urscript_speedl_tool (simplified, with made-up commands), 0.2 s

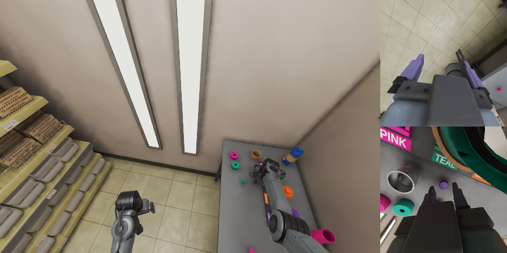R 444 932 356, 0 100 0, 37 0 -93, 43. L -231 789 142, 0 100 0, 97 0 25, 94. Base. Head -15 48. Camera 1798, 0 75 67, 100 0 0

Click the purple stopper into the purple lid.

right: speedl(in_tool([0.000, 0.000, 0.055, 0.00, 0.00, 0.00]), a=5)
right: rq_move(140)
left: speedl(in_tool([0.000, 0.000, 0.000, 0.00, 0.00, 0.00]), a=5)
left: rq_move(0)
set_base([0.000, 0.000, 0.00])
set_head([0.00, 0.00])
